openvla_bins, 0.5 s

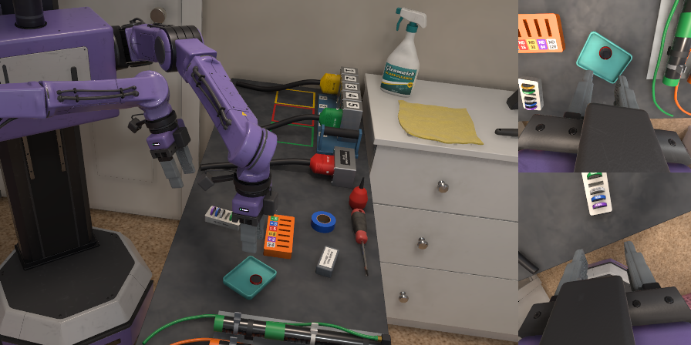R -176 7 1208, 26 85 45, -32 51 -80, 53. L -12 131 1029, 0 84 55, -30 52 -80, 32. Camera 1526, 8 -82 -57

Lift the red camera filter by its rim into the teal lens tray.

done
